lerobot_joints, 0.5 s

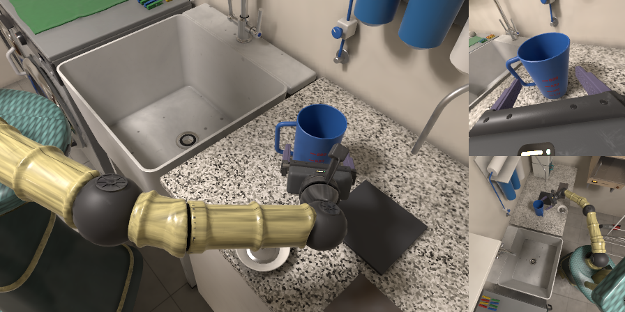R joints 31 86 66 47 3 69 -99, 732 75 422, 7 94 -34, 100 -8 1, 108. Torso joints 693. Camera 611 -415 1005, -6 63 -78, 100 9 -1
{"j1.pos": 30.7, "j2.pos": 86.1, "j3.pos": 66.1, "j4.pos": 47.2, "j5.pos": 3.3, "j6.pos": 68.7, "j7.pos": -98.6, "grip.pos": 98, "t1.pos": 693.3}

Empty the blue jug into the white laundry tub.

{"j1.pos": 26.8, "j2.pos": 87.6, "j3.pos": 65.9, "j4.pos": 47.8, "j5.pos": 3.5, "j6.pos": 63.8, "j7.pos": -98.7, "grip.pos": 98, "t1.pos": 693.3}
